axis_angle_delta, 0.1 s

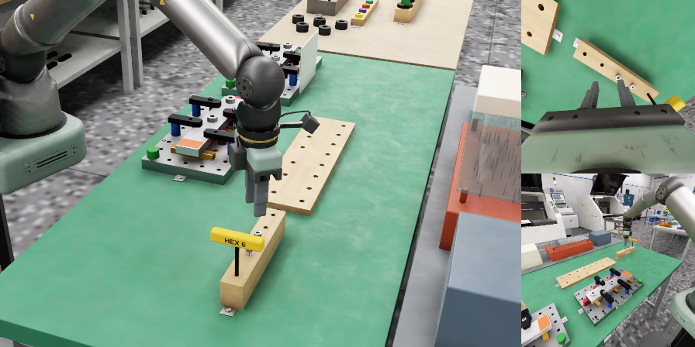R 64 -634 933, 0 1 -100, -53 -85 -1, 34. Base. Camera -693 -1235 1547, 68 53 -50, 63 -78 3

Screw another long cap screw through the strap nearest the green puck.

position: -1.3 -1.6 -1.1; rotation: -0.10 0.00 0.99 7.0
base: 0.0 0.0 0.0
